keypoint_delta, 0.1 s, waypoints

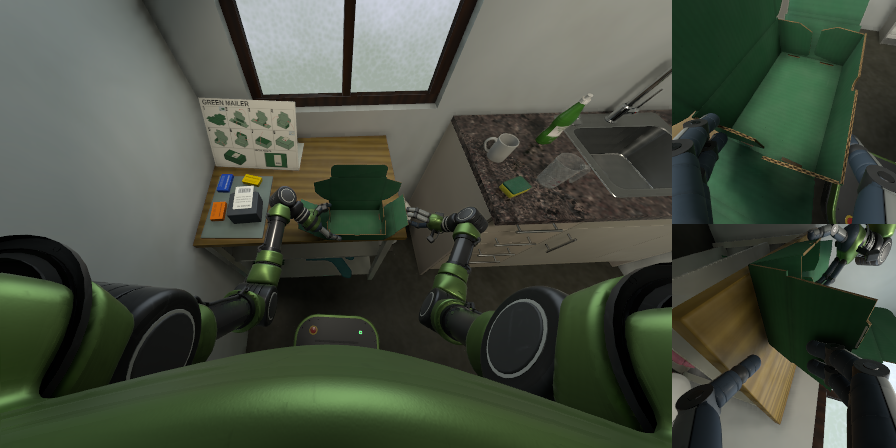R 285 792 450, -85 32 42, -35 -94 0, 50, tips 0 -34 145, 12 33 147, -12 33 147. L -13 799 429, 65 70 30, 32 10 -94, 126, tips 0 72 145, 12 -76 144, -12 -70 147. Base. Camera 864, 0 88 47, 100 0 0

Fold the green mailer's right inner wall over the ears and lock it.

R497500500497493501501501501t500500500i500501500m500500500 L500503501498497511505504487t500500501i500507504m500501500 B500500500
